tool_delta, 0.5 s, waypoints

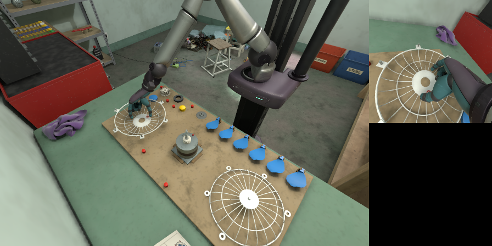R -230 581 558, 4 95 -30, -99 1 -10, 51, tips 15 2 124, 15 92 126, 6 43 74, -10 40 66, -22 39 60. Base. Camera 626, -2 76 65, 100 3 0

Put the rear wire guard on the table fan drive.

R502501521499500499501t500500500i500500500m500500500r500500500l500500500 B500500500
